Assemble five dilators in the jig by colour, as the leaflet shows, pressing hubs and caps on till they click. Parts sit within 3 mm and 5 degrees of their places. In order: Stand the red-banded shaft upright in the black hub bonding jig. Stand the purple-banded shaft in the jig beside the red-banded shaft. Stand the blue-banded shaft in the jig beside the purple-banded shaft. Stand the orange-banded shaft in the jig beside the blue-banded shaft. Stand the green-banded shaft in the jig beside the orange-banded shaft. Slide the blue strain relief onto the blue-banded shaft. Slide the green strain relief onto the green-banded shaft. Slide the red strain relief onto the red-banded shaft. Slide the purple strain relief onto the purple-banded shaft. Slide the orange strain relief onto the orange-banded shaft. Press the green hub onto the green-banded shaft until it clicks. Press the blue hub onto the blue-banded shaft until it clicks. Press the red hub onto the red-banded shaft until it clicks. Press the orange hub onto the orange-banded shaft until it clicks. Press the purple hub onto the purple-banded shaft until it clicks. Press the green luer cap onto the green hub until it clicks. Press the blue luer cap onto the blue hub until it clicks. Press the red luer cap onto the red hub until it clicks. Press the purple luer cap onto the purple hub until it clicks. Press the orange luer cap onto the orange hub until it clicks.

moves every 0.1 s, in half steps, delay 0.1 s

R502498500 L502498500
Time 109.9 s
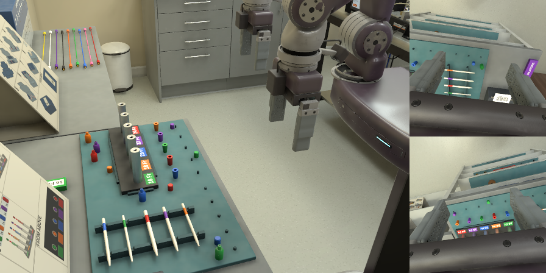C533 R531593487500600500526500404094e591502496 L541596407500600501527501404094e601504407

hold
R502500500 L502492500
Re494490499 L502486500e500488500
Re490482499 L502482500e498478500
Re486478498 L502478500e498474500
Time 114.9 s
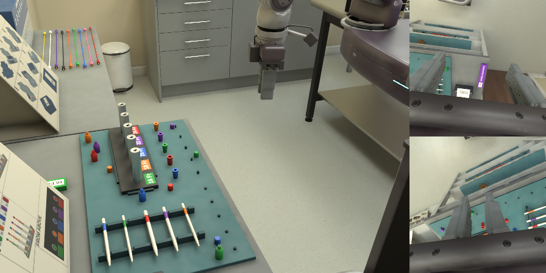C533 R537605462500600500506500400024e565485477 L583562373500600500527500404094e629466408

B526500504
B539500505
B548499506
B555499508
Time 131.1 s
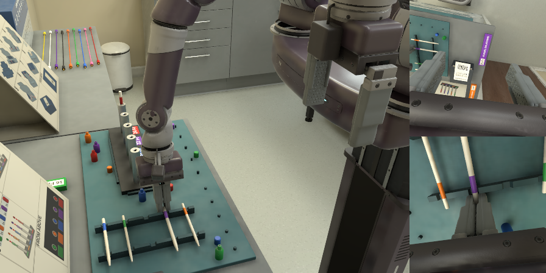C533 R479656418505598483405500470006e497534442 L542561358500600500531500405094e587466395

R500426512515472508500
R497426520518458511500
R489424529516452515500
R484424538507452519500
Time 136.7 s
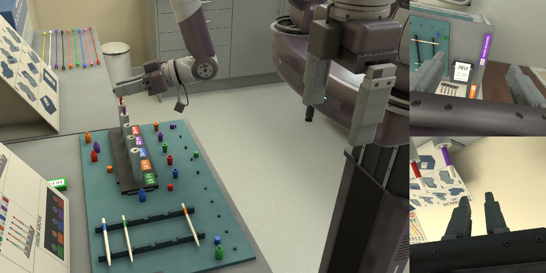C533 R445611477405532495501487401024e492524480 L543561359500600500531500405094e587465395

R511528421470498450500
R512530425474502449500
R514528427478504448500
R514526427480508446500
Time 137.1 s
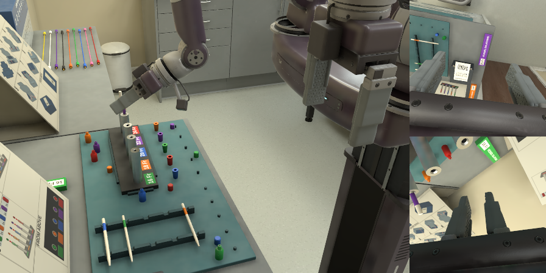C533 R447616460422560483494466406024e495512470 L542561359500600500531500405094e587465395

R514526429487514445500
R515524432491516446500
R515522432492520448500
R515522432494524448500
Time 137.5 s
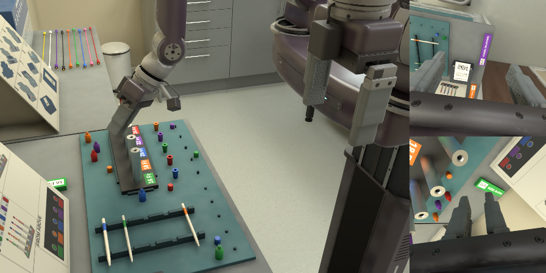C533 R450622445448584482471463412024e497507462 L542561359500600500531500405094e587465395

R513524431500528451500
R513524431505532454500
R514526427507536459500
R508530428508540463500
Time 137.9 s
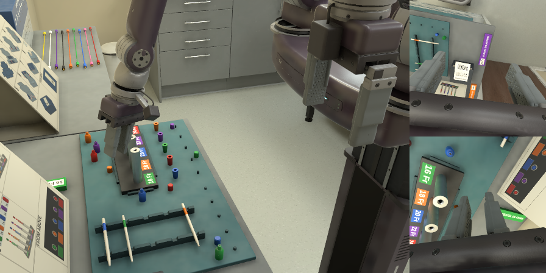C533 R452628430478597489442478422024e495511452 L542561359500600500531500405094e587465395

R498538435505546470500
R493544442500548476500
R486548451489548482500
R482550459480546487500
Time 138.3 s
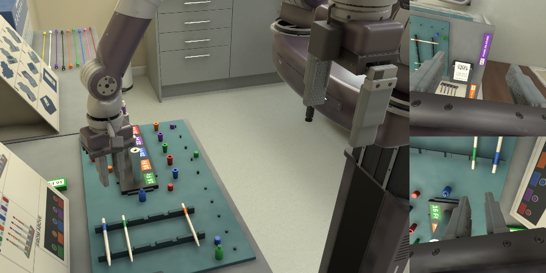C533 R452636415500600497416498445024e492527443 L542561358500600500531500405094e587465395

R480552470481534493500
R481550479487520496500
R489532490492510499500
R496510499
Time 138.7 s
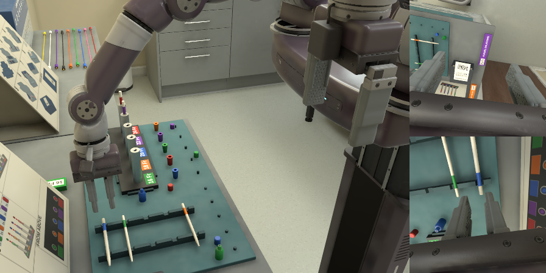C533 R448647408506599486405501469024e489544443 L542561359500600500531500405094e587465395

hold
hold
hold
hold
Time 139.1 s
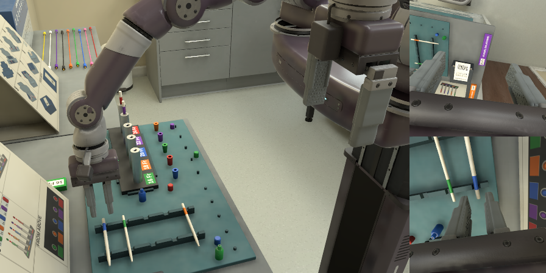C533 R448649407505599484405500470024e489545444 L543561358500600500531500405094e587465395

hold
R499498504
hold
hold
hold
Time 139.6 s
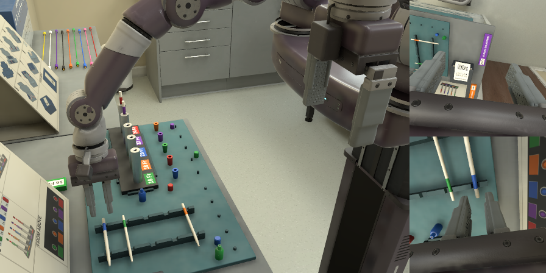C533 R447649408505599484405500470024e489545444 L542561358500600500531500405094e587465395

R502516502
R502530502
R502534502
R502528500
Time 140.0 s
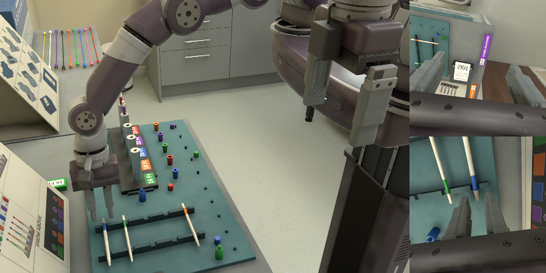C533 R447653408505599484405500470024e489549444 L542561358500600500531500405094e587465395

R502516500
R502504502
hold
hold
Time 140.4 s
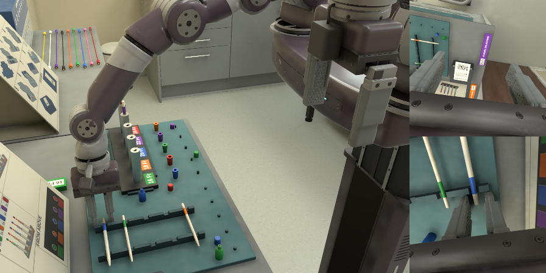C533 R448657408505599484405500470024e489554444 L542561358500600500531500405094e587465395

R502498500
hold
R502498500
R504498501
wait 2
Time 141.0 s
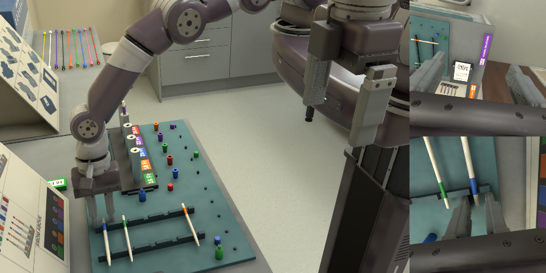C533 R448657408505599484405500470024e489553444 L542561358500600500531500405094e587465395

hold
R500498500498500500476
hold
R502498502
hold
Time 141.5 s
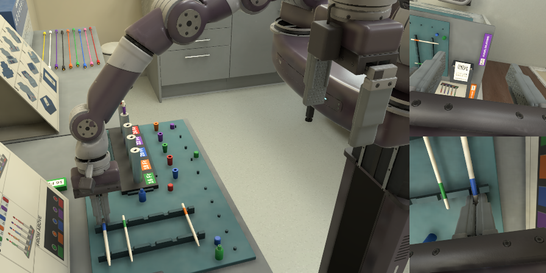C533 R448657407506598483405500470006e489554444 L542561358500600500531500405094e587465395

R505482505502496502500
R511454510506490503500
R516436517511478506500
R520434524517462509500
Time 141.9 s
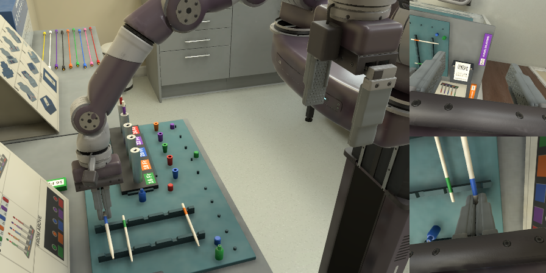C533 R449651409504599486406499465005e489548444 L542561358500600500531500405094e587465395

R521438530518452511500
R519438533512450514500
R514438537503450521500
R510438540496452526500
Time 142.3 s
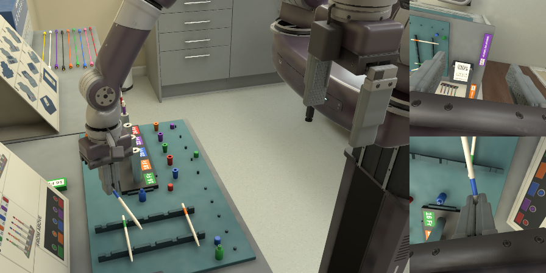C533 R452637415496600495424494435005e492529442 L543562358500600500531500405094e587465395

R507442544493456529500
R505448543493460533500
R501456541493466533500
R498466534495476528500e534476540 Le500502500
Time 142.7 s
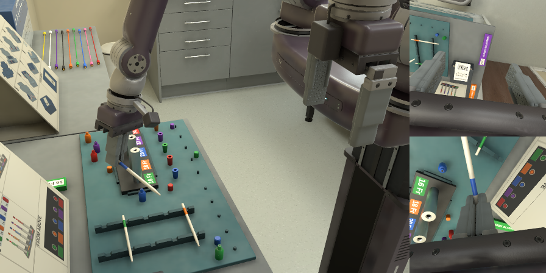C533 R453626423475596485453475416005e497511449 L543561359500600500531500405094e587465395

R495474530498484524500e555504547 Le502502500
R497476530498486522500e572522556 Le502500500
R501478531498486522500e578530555 Le500498498
R503482531498488522500e571530550 Le498498498
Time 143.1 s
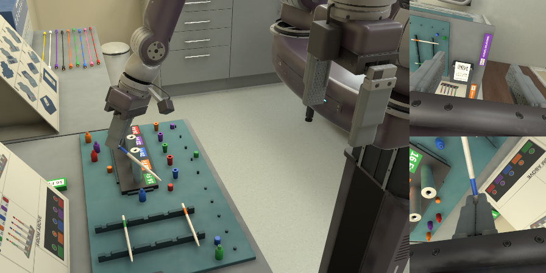C533 R452620429460589479470466411005e508510458 L542561358500600500531500405094e587465395

R501484531501490520500e560528542 Le496500499
R499484528503490521500e549520534 Le500500498
R498482526501490520500e534506526
R496476534501488529500e521488522 Le502504502
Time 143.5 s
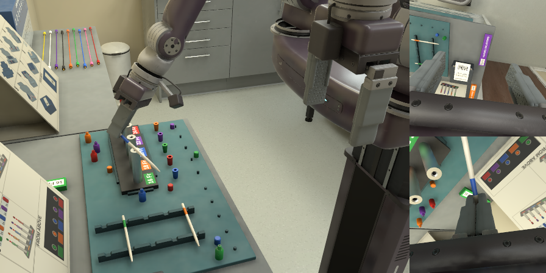C533 R452616435448582475484462409005e522515468 L543561359500600500531500405094e587465395

R497464546505486543500e513476520 Le502502502
R497454558510486552500e509476520 Le500500498
R496450562513490555500e499482518 Le498498500
R496450562518492554500e490490515 Le500500502
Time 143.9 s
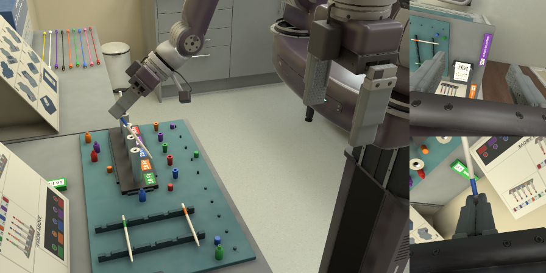C533 R451607445427563472505465407005e525511472 L543561359500600500531500405094e587465395

R496450564520496554500e482498513 Le502500502
R495448568522500552500e475502514 Le502500500
R496444572526506551500e469506513 Le502500500
R499464571523510544500e461520514
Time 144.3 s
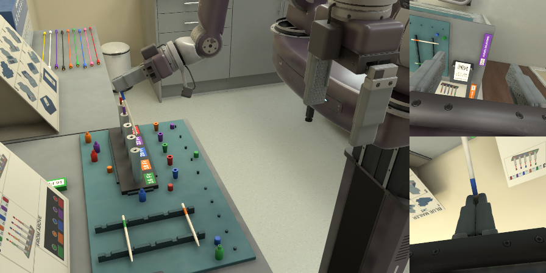C533 R450596459409535477518485403005e522509476 L543561359500600500531500405094e587465395

R500494565517512533500e451542512
R500516547511512522500e450548508
R501526520e458542499
R501530504e468534495
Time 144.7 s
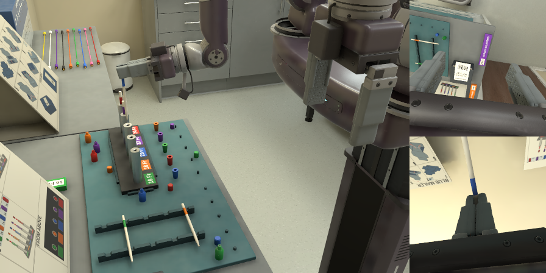C533 R450595470402517487513499401005e514516479 L543561359500600500531500405094e587465395

R502528500e482530497 Le500500500
R504520501
hold
hold
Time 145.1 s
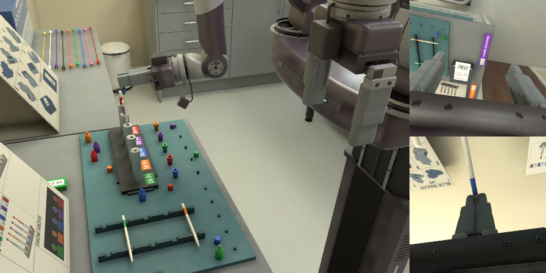C533 R449600470402516488512499401005e509522478 L542561359500600500531500405094e587466395

hold
R500504500
R500532500
R500564500
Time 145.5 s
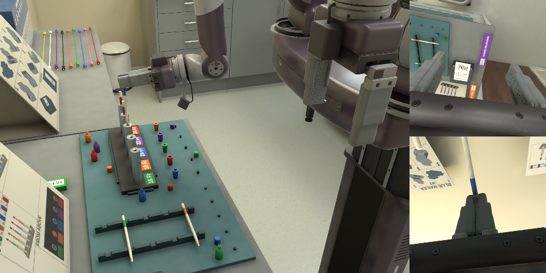C533 R449601470402516488512499401005e509522478 L543561359500600500531500405094e587466395

R502578502e470580497 Le500498500
R502578502e470580497 Le498498498
R502564500
R502546500
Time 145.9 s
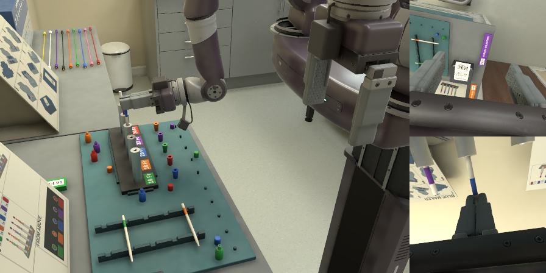C533 R449618471402516488512499401005e503538478 L542561359500600500531500405094e587465395

R504524501
hold
hold
R502502500
R502502500500500498519
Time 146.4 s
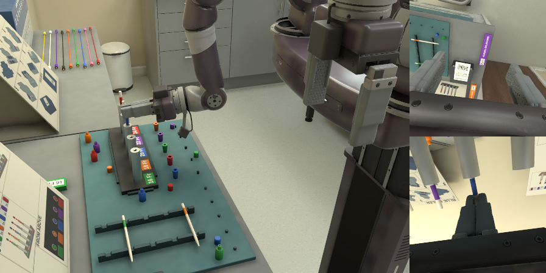C533 R449622471402516488512499401005e502544477 L543561359500600500531500405094e587465395

hold
hold
hold
R502492500
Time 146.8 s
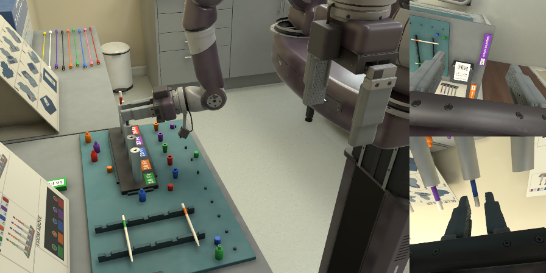C533 R449622471402517488512499401024e502544477 L542561359500600500531500405094e587465395

R504462499499500496500
R507434493494500487500
R518442475482498473500
R532468455472496463500
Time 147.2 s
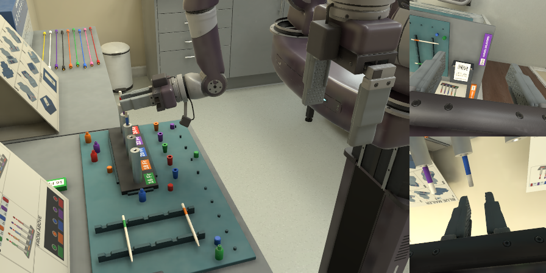C533 R450614469404524487512495401024e504534477 L542561359500600500531500405094e587465395

R537496445469498456500
R538516443469500452500
R537526445474502449500
R539528446478504446500
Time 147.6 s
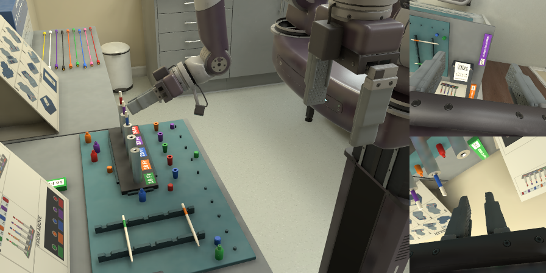C533 R458614458416550478507469405024e508517472 L543561359500600500531500405094e587465395

R541528450480508446500
R543526450485512445500
R543524450489514445500
R542524452491518446500
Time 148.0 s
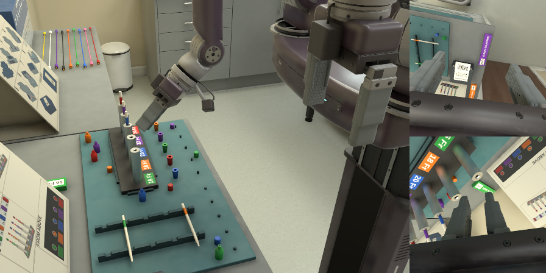C533 R466620447439575476485459410024e510509466 L543561359500600500531500405094e587465395

R542524454497522447500
R544524454500526447500
R544522453502530450500
R542522452506532452500
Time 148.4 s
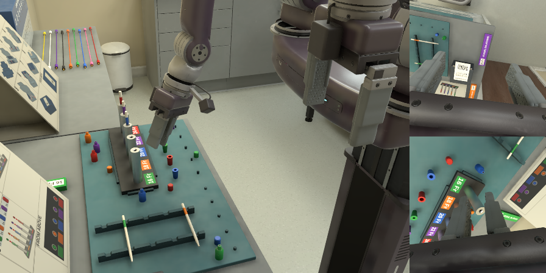C533 R475626437468593482455468417024e511505458 L543561359500600500531500405094e587465395

R542524452509536459500
R544530453512542463500
R542538456511546469500
R536544463504548474500
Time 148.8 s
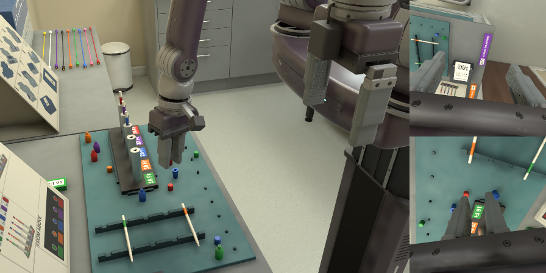C533 R484632427493600495426491433024e509509448 L542561359500600500531500405094e587465395

R529548472491548480500
R521552481480548485500
R513554492479536491500
R509552497485524495500
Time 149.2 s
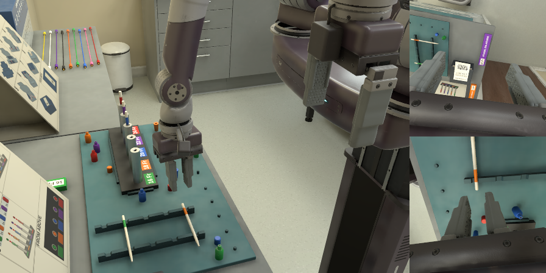C533 R489643421505599489407500462024e507519444 L542562358500600500531500405094e587465395

R506532501492512497500
R502510500496504499500
hold
hold
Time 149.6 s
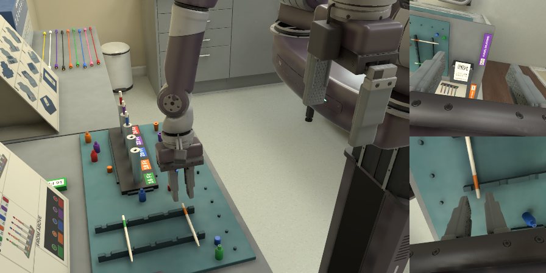C533 R490649421506598484405500470024e507527446 L542561358500600500531500405094e587465395

R500514502
R500530502
R502534502
R502528502
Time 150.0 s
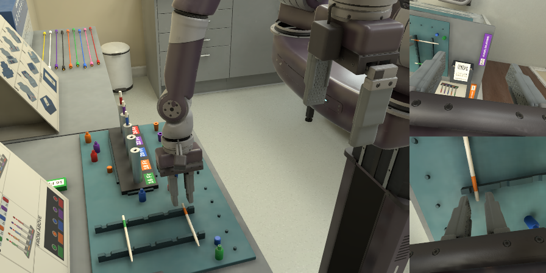C533 R490653421506598483405500470024e506530446 L543561358500600500531500405094e587465395

R502516502
hold
hold
hold
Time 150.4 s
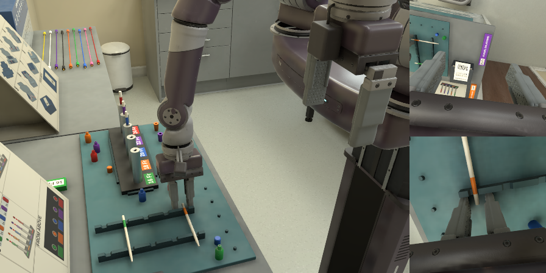C533 R490657421505598483405500470024e506534446 L542561358500600500531500405094e587465395

R500498502500502500476
hold
R502500500500500500500
hold
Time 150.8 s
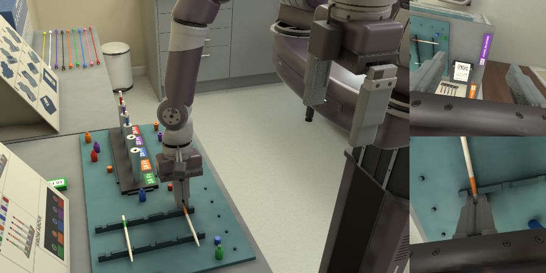C533 R490657421505598483404500470005e506534446 L542561358500600500531500405094e587465395

R500482502502496502500
R498454502506488503500
R495436503511476506500
R495436507517460509500e502434476 Le500500500
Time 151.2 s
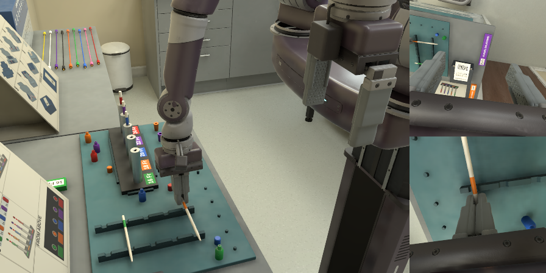C533 R489650421504599486407499464005e506530445 L542561358500600500531500405094e587465395

R492438511516452513500
R486436514512448516500
R481436517503448521500
R479438519494450525500
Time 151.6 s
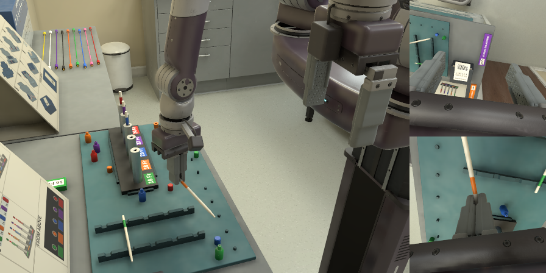C533 R486637423497600495426494433005e508516442 L542562358500600500531500405094e587465395

R476440520489454529500
R474440524487458532500
R469442527488460539500e526460551
R466446533491464543500
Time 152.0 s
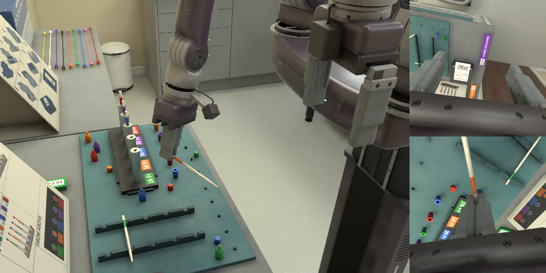C533 R481624427477596482456473414005e512504450 L542561358500600500531500405094e587465395

R464448537494470548500
R464448537496474550500
R464448537500476553500
R464448537503480555500
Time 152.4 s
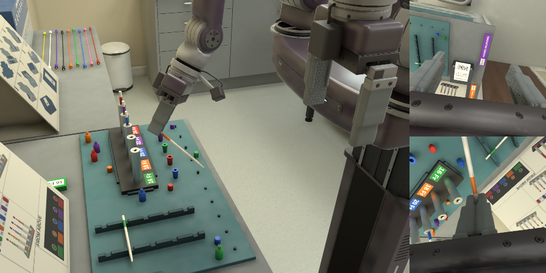C533 R473612434451582470488460409005e517498460 L543561359500600500531500405094e587465395

R464446537505484556500
R463446539509486556500
R465444541513490557500
R465442541515494555500
